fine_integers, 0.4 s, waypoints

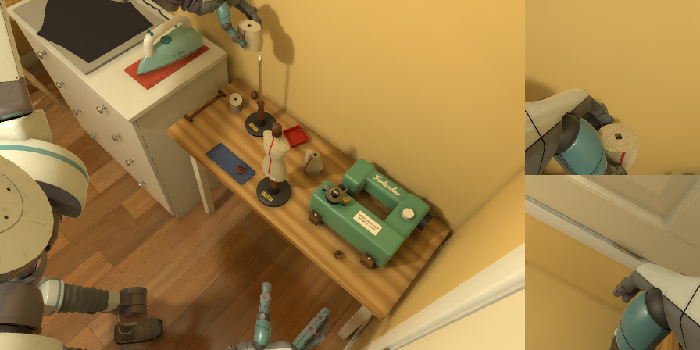R 641 -82 1022, 50 86 12, 86 -51 1, 119, tips 21 -14 152, 30 130 154, 6 130 155. L 604 663 1176, 54 -42 -73, -61 -80 1, 53, tips 21 -21 153, 33 -93 154, 9 -94 154. Base. Camera 544 -291 1930, 6 52 -85, 99 -10 0
64143,-8185,102211,-14726,-8518,-16694,11900,2130,-1357,15191,2994,12957,15361,575,13025,15452,60425,66328,117572,25705,-8584,10130,5268,2130,-2058,15311,3340,-9307,15419,868,-9424,15437,0,0,0

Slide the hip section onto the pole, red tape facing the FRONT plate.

64117,-8153,102243,-14716,-8530,-16694,11900,2124,-1353,15192,2996,12954,15362,572,13023,15453,63671,65739,115121,23305,-12100,9408,3826,2261,-4029,15003,3254,-8385,15275,915,-8387,15165,12,-9,2
